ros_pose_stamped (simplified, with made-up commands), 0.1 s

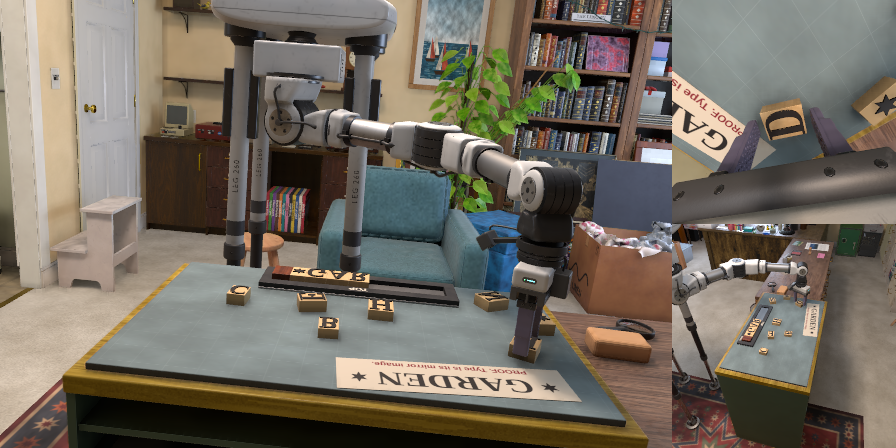R 754 442 792, 0 1 -100, -90 45 0, 61. Base. Camera 1524 185 1137, -97 -5 -25, -7 99 8
pose: {position: {x: 0.7537, y: 0.4421, z: 0.7918}, orientation: {x: -0.527, y: 0.850, z: 0.003, w: 0.004}}
gripper: {position: 0.0615}
base: {forward: 0.0000, left: 0.0000, turn_left: 0.000}

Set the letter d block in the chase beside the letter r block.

pose: {position: {x: 0.7537, y: 0.4421, z: 0.7918}, orientation: {x: -0.530, y: 0.848, z: 0.003, w: 0.004}}
gripper: {position: 0.0415}
base: {forward: -0.0001, left: 0.0002, turn_left: 0.000}
